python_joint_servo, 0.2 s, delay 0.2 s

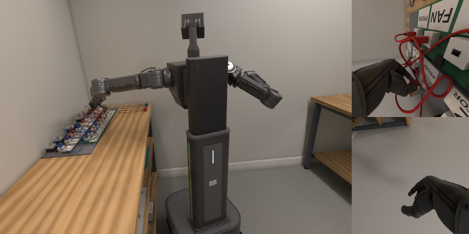R joints -49 37 60 133 68 -48 -58, 345 -496 138, 51 -52 -68, 78 61 12, 17, tips 13 19 104, 13 60 105, 5 36 62, -8 34 55, -18 33 50. L joints 76 74 -100 74 28 -25 17, 579 614 59, 23 69 -68, -96 29 -3, 3, tips 12 -30 104, 13 -52 105, 6 -38 53, -9 -36 47, -18 -35 43. Torso joints 690. Base. Camera -1012 463 526, 89 -29 -36, -33 -94 -6
right.servo_j([-0.849, 0.652, 1.055, 2.319, 1.183, -0.837, -1.016])
right.gripper.move(0.017)
right.move_thumb(0.013, 0.019, 0.104)
right.move_index(0.013, 0.060, 0.105)
right.move_middle(0.005, 0.036, 0.062)
right.move_ring(-0.008, 0.034, 0.055)
right.move_little(-0.018, 0.033, 0.050)
left.servo_j([1.330, 1.292, -1.737, 1.293, 0.494, -0.434, 0.305])
left.gripper.move(0.003)
left.move_thumb(0.012, -0.030, 0.104)
left.move_index(0.013, -0.052, 0.105)
left.move_middle(0.006, -0.038, 0.053)
left.move_ring(-0.009, -0.036, 0.047)
left.move_little(-0.018, -0.035, 0.043)
torso.move(0.690)
base.move(0.000, 0.000, 0.000)

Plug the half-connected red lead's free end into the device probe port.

right.gripper.move(0.016)
right.move_little(-0.017, 0.033, 0.049)
left.gripper.move(0.000)
left.move_thumb(0.014, -0.039, 0.101)
left.move_index(0.015, -0.041, 0.102)
left.move_little(-0.018, -0.034, 0.043)
